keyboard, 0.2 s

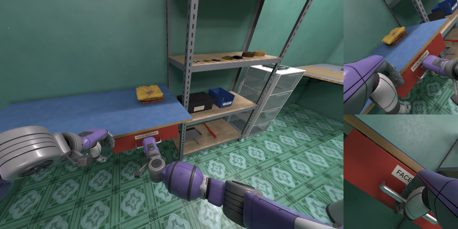R -141 527 431, -22 77 60, -26 -64 72, 0, tips 13 48 120, 21 51 124, 4 50 123, -12 49 119. L -232 348 257, 0 99 14, -4 14 -99, 37, tips 15 -21 124, 21 -73 125, 4 -73 125, -13 -74 122. Base. Head -17 36. Camera 1201, 0 58 81, 100 0 0

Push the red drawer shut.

R> d1 r1 s1 thumb -2 -14 9 index 1 8 4 middle 0 5 2 ring 0 2 1
